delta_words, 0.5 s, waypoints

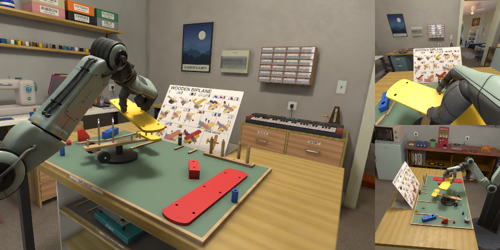R -177 128 811, -32 79 53, 81 -7 59, 32, tips 21 21 149, 19 91 150, 8 54 75, -14 52 67. Base. Camera 332, 1 22 98, 100 -5 0

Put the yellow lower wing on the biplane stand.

R left 90 up 2 near 14 tipnear 9 ccw 4 tipright 3 close 15t502538489i506461488m500500501r500500500 B500500500
